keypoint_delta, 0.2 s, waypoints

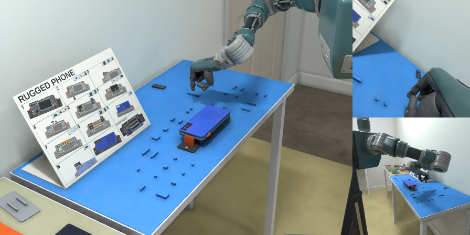R 49 725 1440, -19 97 12, -81 -22 54, 0, tips 20 42 97, 15 63 128, 6 44 74, -10 40 67, -23 39 60. Base. Camera 799, -2 50 86, 100 3 0

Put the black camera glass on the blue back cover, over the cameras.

R500500500549514467451486533t496450527i500539497m500500500r500500500l500500500 B500500500
